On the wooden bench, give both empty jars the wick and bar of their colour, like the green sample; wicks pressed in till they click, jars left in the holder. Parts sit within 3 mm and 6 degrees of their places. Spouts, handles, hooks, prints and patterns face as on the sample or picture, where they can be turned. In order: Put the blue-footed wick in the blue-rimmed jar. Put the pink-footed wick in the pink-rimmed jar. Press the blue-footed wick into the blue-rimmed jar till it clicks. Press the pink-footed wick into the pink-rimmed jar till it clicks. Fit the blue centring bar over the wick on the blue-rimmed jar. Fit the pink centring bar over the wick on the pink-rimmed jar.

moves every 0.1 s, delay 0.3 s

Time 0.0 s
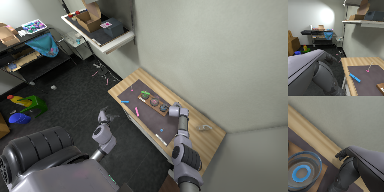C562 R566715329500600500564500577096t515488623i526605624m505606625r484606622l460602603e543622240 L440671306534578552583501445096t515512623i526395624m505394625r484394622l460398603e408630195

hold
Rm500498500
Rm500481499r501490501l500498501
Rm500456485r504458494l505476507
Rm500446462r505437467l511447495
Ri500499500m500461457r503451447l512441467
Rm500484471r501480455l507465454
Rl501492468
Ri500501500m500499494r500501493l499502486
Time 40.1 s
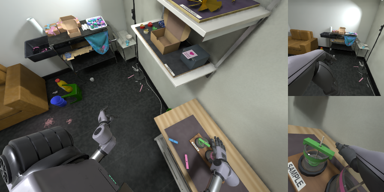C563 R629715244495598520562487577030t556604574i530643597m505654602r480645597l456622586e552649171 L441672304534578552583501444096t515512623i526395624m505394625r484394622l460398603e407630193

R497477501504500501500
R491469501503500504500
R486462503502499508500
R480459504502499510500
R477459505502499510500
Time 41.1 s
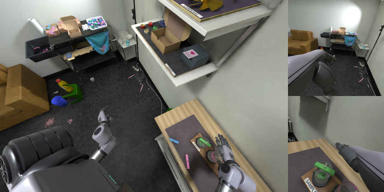C563 R618689246481596523561493579030t556604574i530643597m505654602r480645597l456622586e553648161 L440671304534578552583501444096t515512623i526395624m505394625r484394622l460398603e407630193

R497497501
hold
hold
hold
hold
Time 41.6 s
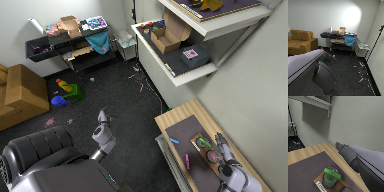C563 R610679248475594523561497579030t556604574i530643597m505654602r480645597l456622586e552648159 L440671304534578552583501444096t515512623i526395624m505394625r484394622l460398603e407630193

Rt510492505i499495506m500493507r500498502
Rt523467521i498484516m500452524r502480516l502492507
Rt514438538i497472522m500408507r507428519l509460519
Rt479416544i497470519m500407466r508403484l516426501
Rt441417528i498478512m500446453r506428453l514430467
Rt447447511r502471452l507462460
Rt469473498m500497492l501491476
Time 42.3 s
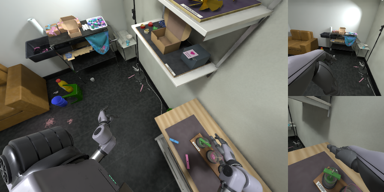C563 R610679248475594523561497579025t577572595i528627613m505598625r483613617l459607597e552648159 L440671304534578552583501444096t515512623i526395624m505394625r484394622l460398603e407630193

Rt489490497m500499494r500499494
Rr500500499l500500495
hold
Rt499500500
hold
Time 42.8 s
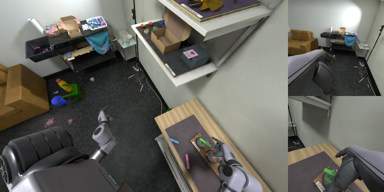C563 R610679248475594523561497579070t517489623i526605625m505543578r489540567l473537563e552648159 L440671304534578552583501444096t515512623i526395624m505394625r484394622l460398603e407630193

hold
R495502501t500501500i500496501
R490504502t500505501i499492501
R485507503500500502500t500508501i499490500
R482508504500500503500t500509501i499490500
R479510505501499504500t500510500i499491500
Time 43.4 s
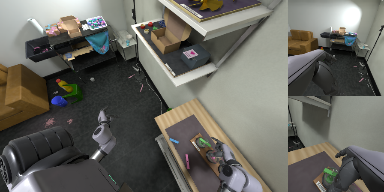C563 R610679248475594523561497579070t515488623i526604625m505543574r489540567l473537559e551648159 L440671304534578552583501444096t515512623i526395624m505394625r484394622l460398603e407630193

R476512506501499505500t500510500i499490500
R474513506500500506500t500511500i499490500
R474513506500500506500t500511500i499490500
R474514506500499506500t500511500i499490500
R475514505500499506500t500511500i499489500 L500500500
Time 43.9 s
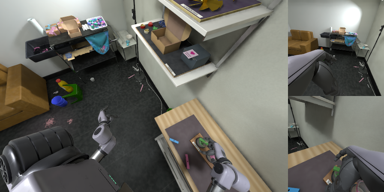C563 R599684250469592523560500580047t515503624i524587626m505543574r489540567l473537559e543651162 L440671304534578552583501444096t515512623i526395624m505394625r484394622l460398603e407630193

R474514506501500506500t500509500i499489500
R474515506501500506500t500508500i500495500
R475515505500499506500t500508500i500495500
R475516505500499506500t500502500i500494499r500500499
R476517505501499506500t501516496i498480494m500500497r500500497l500500498
